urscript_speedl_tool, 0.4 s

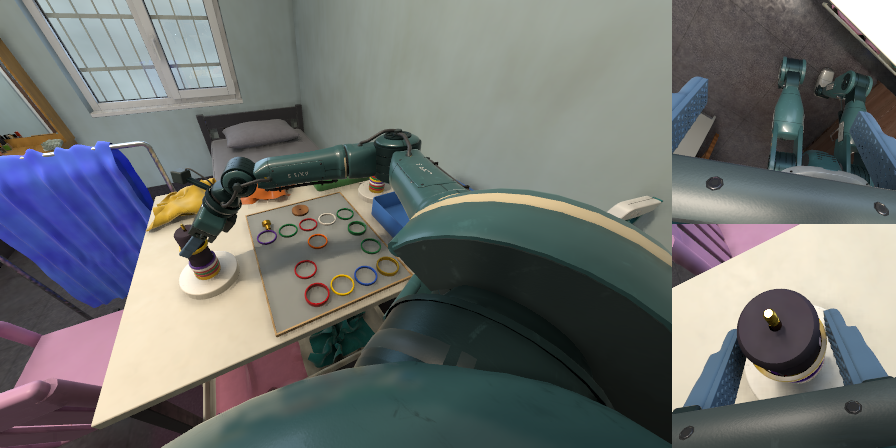R -326 360 359, -69 71 -12, -17 0 99, 60. L -391 146 -48, 0 100 0, 65 0 76, 110. Base. Head -50 41. Camera 490, 0 65 76, 100 0 0

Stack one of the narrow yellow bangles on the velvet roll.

speedl(in_tool([-0.066, 0.000, 0.066, 0.00, 0.00, 0.00]), a=5) # right
rq_move(140) # right
speedl(in_tool([0.000, 0.000, 0.000, 0.00, 0.00, 0.00]), a=5) # left
rq_move(0) # left
set_base([0.000, 0.000, 0.000])
set_head([0.00, 0.00])
